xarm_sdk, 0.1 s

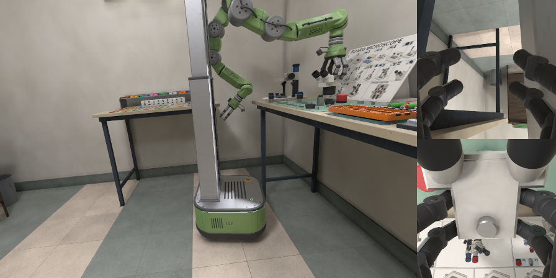R 562 -126 942, 0 0 -100, -18 98 0, 51, tips 18 -34 146, 18 34 146, -18 33 146, -18 -34 146. L -11 205 731, -67 8 -74, -11 -99 0, 50, tips 18 33 147, 18 -33 147, -18 -33 147, -18 33 147. Base. Camera 47 -1208 943, -13 96 -26, 99 11 -8
right.set_servo_cartesian([561.6, -126.3, 941.5, 179.9, 0.0, -169.7])
right.set_gripper_position(345)
right.move_thumb(18.0, -33.6, 146.0)
right.move_index(18.4, 33.6, 146.0)
right.move_middle(-18.4, 33.5, 146.1)
right.move_ring(-18.4, -33.7, 146.0)
left.set_servo_cartesian([-10.7, 204.5, 731.1, -179.7, 42.4, -6.0])
left.set_gripper_position(336)
left.move_thumb(18.4, 33.0, 146.5)
left.move_index(18.4, -32.8, 146.9)
left.move_middle(-18.4, -32.8, 146.9)
left.move_ring(-18.4, 32.8, 146.9)
base.move(0.0, 0.0, 0.0)

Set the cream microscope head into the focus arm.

right.set_servo_cartesian([551.1, -106.8, 953.7, 179.9, -0.2, -169.7])
right.set_gripper_position(248)
right.move_thumb(18.1, -1.5, 134.0)
right.move_index(18.4, -10.8, 126.9)
right.move_middle(-18.4, -11.4, 126.8)
right.move_ring(-18.4, 11.5, 126.2)
left.set_servo_cartesian([-11.0, 204.5, 731.0, -179.8, 42.3, -6.0])
left.set_gripper_position(338)
left.move_thumb(18.4, 32.9, 146.5)
left.move_index(18.4, -33.1, 147.0)
left.move_middle(-18.4, -33.1, 147.0)
left.move_ring(-18.4, 33.1, 147.0)
base.move(0.0, -0.1, 0.0)
